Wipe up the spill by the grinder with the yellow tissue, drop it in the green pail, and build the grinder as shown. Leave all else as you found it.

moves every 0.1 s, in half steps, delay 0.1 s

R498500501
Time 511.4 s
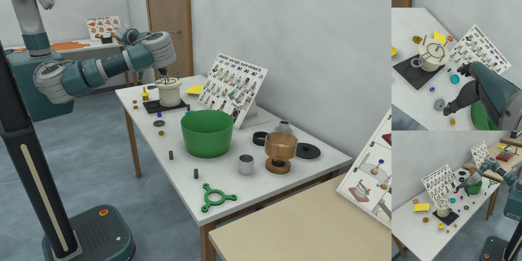C529 R443591555500600501581499558096t515488623i521606624m504606625r487607622l472604602e467546469

hold
Ri501500500r500489501l500498501
R496498500i502500500m501500500r500458494l502476507
Ri502500500m502500500r502437467l506446496
Rm502500500r503450448l507439468
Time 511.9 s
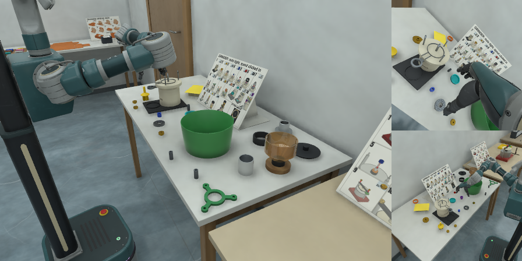C529 R443591555500600501581499558096t515488623i523605624m504606625r487577620l473589608e467546469

Rr502477457l505462455
Rl501489465
Rl500500486
Rr500500498l501500497
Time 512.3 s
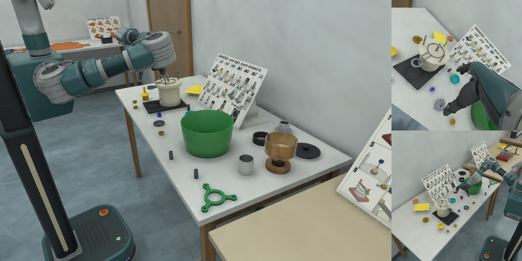C529 R443591555500600501581499558096t515488623i523606624m506606625r490539571l478538564e467546469

Rr500500498l501500498
R492502502502502504500r500500498
R483506502503502510500r500500498
R472508503504504516500l500500499e500500500
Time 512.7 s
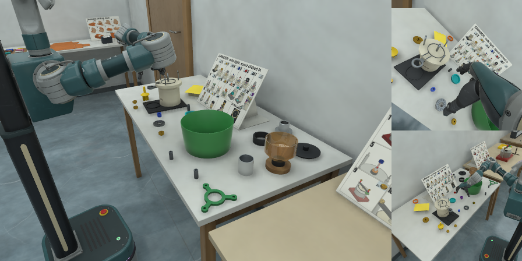C529 R442592555497600502582501558096t515488623i523606624m506606625r490539568l479538561e467547469

R463508503504506525500e499496498
R453510504505510531500r500501499l500501499e499496498
R443510507506514538500e500500500
R434508507506516546500r500501499e500502500
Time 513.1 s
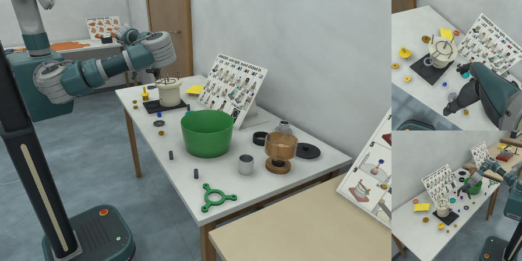C529 R432594556476597506583518552096t515488623i523606624m506606625r490540567l479539560e467546469

R424502505505520554500e502506499
R419496503503526559500e503506496
R410490503500530565500e502506499
R406480505496534572500e502506499
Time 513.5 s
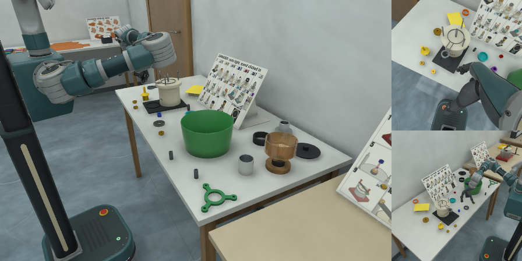C529 R414593557440578516577551538096t515488623i523606624m506606625r490540567l479539560e467547469

R406470505490540577500e502506499
R409458506485546581500e501504497
R411446507478550585500e501502497
R420436509471552589500e500504500
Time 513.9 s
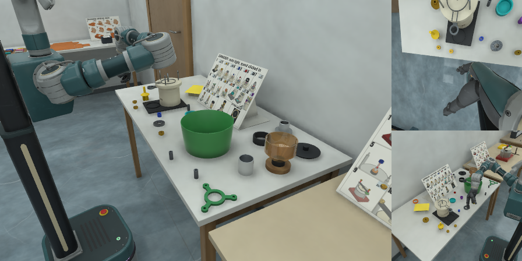C529 R394583559414537535543590510096t515488623i523606624m506606625r490540567l479539560e467547469

R429428514462554593500e502506499
R442422518454556595500e502508499
R455420523448556596500e504510498
R471422526442554597500e504510498
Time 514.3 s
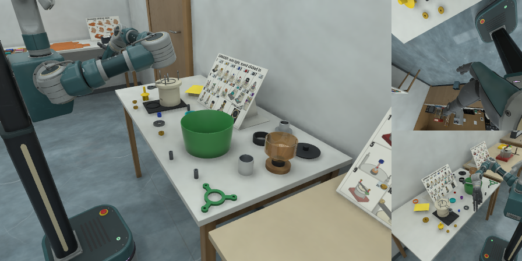C529 R381566563424496565474593475096t515488623i523606624m506606625r490540567l479539560e467547469

R484426531434552601500e504510498
R498432535430550601500e504512498
R507442537425546601500e504512498
R515452535423542600500
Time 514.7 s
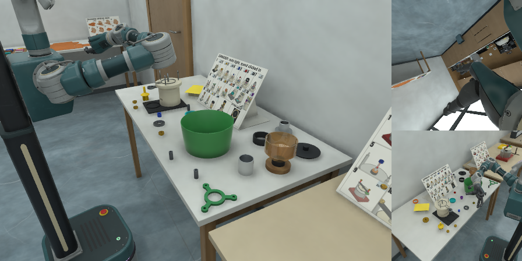C529 R382551571459494591413532463096t515488623i523606624m506606625r490540567l479539560e467547469

R523464536422540598500
R528476533421538596500
R529488530420536594500
R530498528424532593500
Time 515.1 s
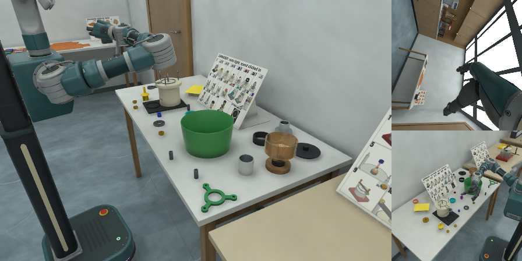C529 R388547578477530593412452494096t515488623i523606624m506606625r490540567l479539560e467548469

R528506524428530588500
R526514520431530584500
R521518514433528579500
R516524510436526573500
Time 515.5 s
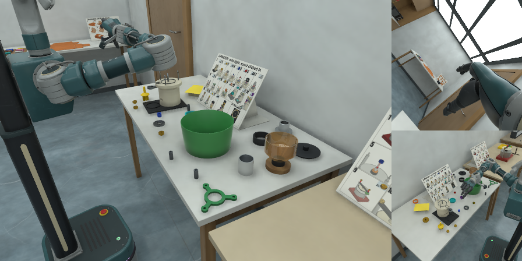C529 R393550582469556577453421538096t515488623i523606624m506606625r490540567l479539560e467549469

R514524506442524567500
R513526503446524561500
R509526500451522554500
R504524498456520547500
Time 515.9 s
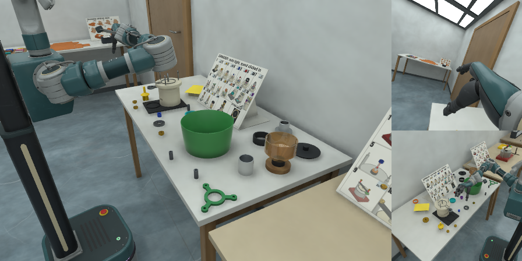C529 R397556582449565556504437577096t515488623i523606624m506606625r490540567l479539560e468550469

R503524496463516541500e498498501
R501520497468514534500
R500516496473512527500
R498512496479510520500
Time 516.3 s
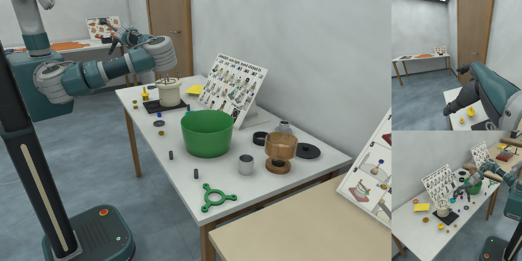C529 R397560581437562546526462589096t515488623i523606624m506606625r490540567l479539560e468550469

R498510496486506512500
R497504499492502506500
hold
hold
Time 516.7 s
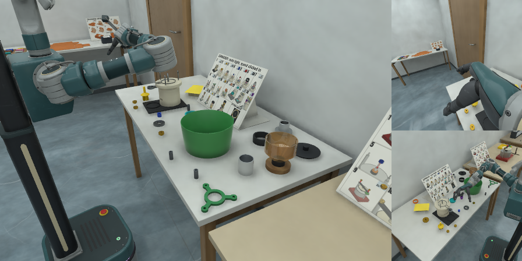C529 R397561580434561543531470590096t515488623i523606624m506606625r490540567l479539560e468549469

hold
hold
R496500500
R494500501
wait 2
R496500500
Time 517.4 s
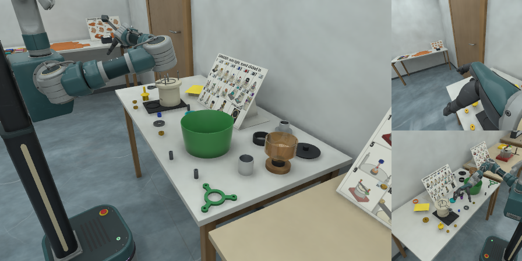C529 R397561580434561543531470590096t515488623i523606624m506606625r490540567l479539560e467549470

hold
R501502497501500497500t500504501i500493501m500496500
R515508486501498493500t500509501i500487501m500491500
R532516470498496487500t500511501i500488501m500488500
R550524452497492481500t500506500i501495500m500489500e507482434
R563530443496488475500t500505500i501498500m500495500
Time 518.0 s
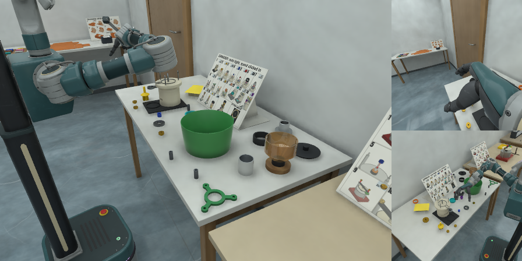C529 R402564576437566542527469591081t515498624i523593626m506596625r490540567l479539560e469548461

R571534437497486472500i500499500m500499500
R572536434494484471500t500511501i500495500m500497500r500500498l500500498
R574538433494484471500t500502500i499500500m500499500r500500499l500500499
R572538434494484471500i500501500
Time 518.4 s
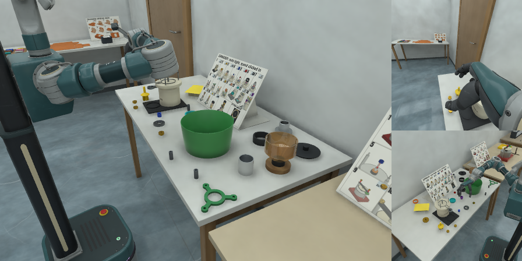C529 R418572563448578534512467594070t515505625i524589626m506591625r490540566l479539559e470553445

R570544435494484471500i500502500r500500501l500500501e499540436
R568552439493482472500e496534444
R563564443491482473500e494532454
R556574451491482473500e494530462
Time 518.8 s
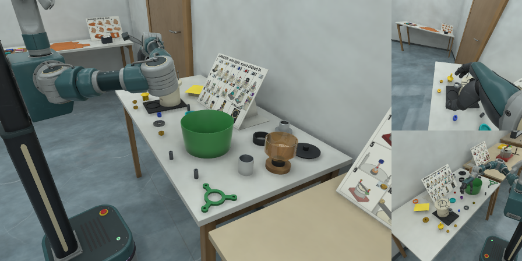C529 R434582549461589526495470595073t515503624i524591626m506591625r490540566l478539560e470561433

R546584459491482473500
R537594468491482473500
R526604476489482474500
R514608484487482475500e502524508
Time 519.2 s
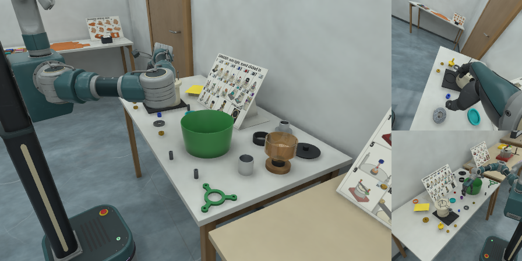C529 R445601540476596516478479595074t515503624i524591626m506591625r490540566l478539560e469568429

R504608494487482475500e505518522
R499608498487482475500
R496604502488482477500
R496594500490484480500
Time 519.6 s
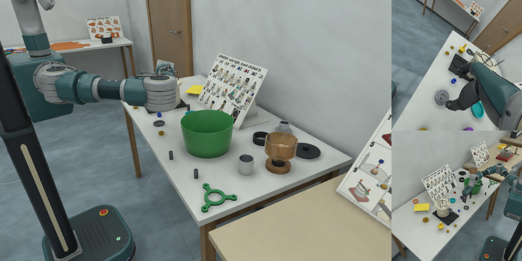C529 R447625538492600505463493593074t515503624i524591626m506591625r490540566l478539560e470573435

R494572501494490488500
R496548500496496493500
R497524499
hold
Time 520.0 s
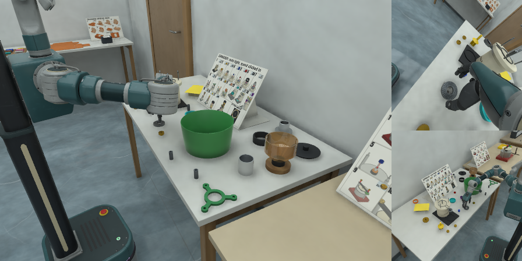C529 R447639538500600500457500590074t515503624i524591626m506591625r490540566l478539560e470577438

hold
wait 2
R498498501
R498496501
hold
